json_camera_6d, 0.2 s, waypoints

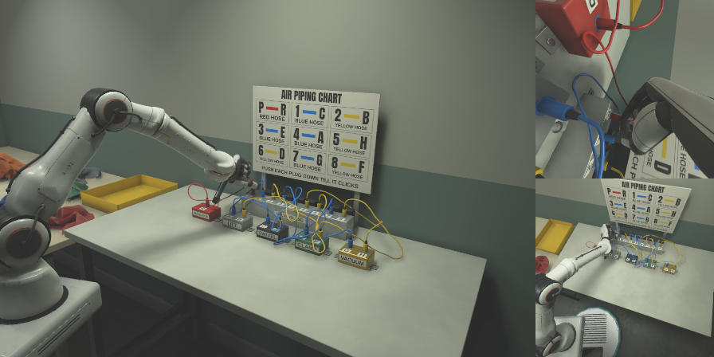R -49 28 1549, 73 34 59, -52 -27 81, 0, tips 24 54 154, 26 76 157, 10 64 89, -14 60 80, -31 59 72. Base. Camera 596, 1 -95 -30
{"arm": {"position": [-0.049, 0.028, 1.549], "rotation": [-0.430, 0.902, 0.022, -0.525, -0.270, 0.808], "gripper": 0.000, "thumb": [0.024, 0.054, 0.154], "index": [0.026, 0.076, 0.157], "middle": [0.010, 0.064, 0.089], "ring": [-0.014, 0.060, 0.080], "little": [-0.031, 0.059, 0.072]}, "base": [0.000, 0.000, 0.000]}

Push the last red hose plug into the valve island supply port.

{"arm": {"position": [-0.051, 0.041, 1.549], "rotation": [-0.435, 0.900, 0.013, -0.524, -0.264, 0.810], "gripper": 0.000, "thumb": [0.026, 0.064, 0.150], "index": [0.028, 0.065, 0.152], "middle": [0.010, 0.063, 0.090], "ring": [-0.014, 0.061, 0.079], "little": [-0.031, 0.059, 0.072]}, "base": [0.000, 0.000, 0.000]}
